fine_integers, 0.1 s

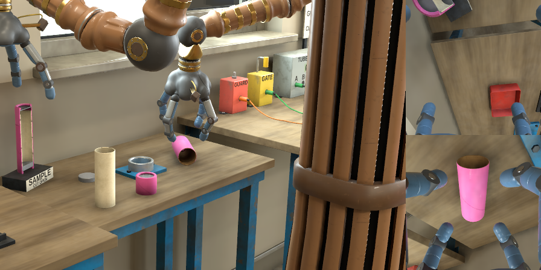R 560 -149 97, 14 -11 -98, 98 17 12, 100, tips 0 -59 179, 60 0 179, 0 60 179, -60 0 179. L 644 366 261, 0 0 -100, -76 -65 0, 195, tips 0 110 179, 110 0 179, 0 -110 179, -110 0 179. Camera -713 1160 602, 65 -71 -28, -73 -68 3
55978,-14921,9687,19205,22557,178,9960,0,-5937,17915,5985,1,17914,2,5982,17892,-5989,3,17913,64366,36647,26099,28567,-13072,0,19540,0,10979,17881,10987,0,17877,-1,-10987,17877,-10987,2,17877

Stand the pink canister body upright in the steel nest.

55942,-14996,8416,19219,22544,188,9997,0,-5948,17914,6010,1,17914,2,6031,17892,-6015,3,17913,64403,36650,26083,28568,-13071,15,19540,0,10979,17881,10987,0,17877,-1,-10987,17877,-10987,2,17877
